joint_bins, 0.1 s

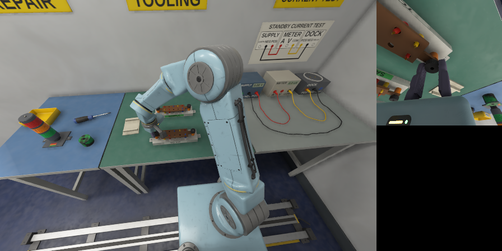R joints -23 28 25 109 -30 53 -12, 408 315 62, 0 1 -100, -82 57 0, 25. Torso joints 351. Base. Camera 17 177 585, 64 -6 -77, -10 -100 0

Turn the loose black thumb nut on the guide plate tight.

120 128 117 126 135 128 164 74 128 128 128 128
